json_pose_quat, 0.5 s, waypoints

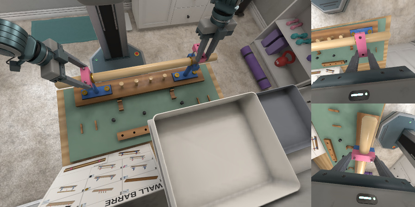R 500 -138 210, 0 40 -92, -100 0 0, 86. L 531 375 255, 20 0 -98, 0 100 0, 32. Base. Camera 838 16 772, -27 18 -95, 25 96 11
{"right": {"position": [0.500, -0.138, 0.210], "rotation": [0.145, -0.693, 0.691, 0.146], "gripper": 0.086}, "left": {"position": [0.531, 0.375, 0.255], "rotation": [0.103, 0.001, 0.995, -0.002], "gripper": 0.032}, "base": [0.000, 0.000, 0.000]}

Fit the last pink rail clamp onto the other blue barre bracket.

{"right": {"position": [0.500, -0.136, 0.210], "rotation": [0.147, -0.692, 0.691, 0.146], "gripper": 0.076}, "left": {"position": [0.530, 0.375, 0.247], "rotation": [0.084, -0.002, 0.997, -0.001], "gripper": 0.021}}
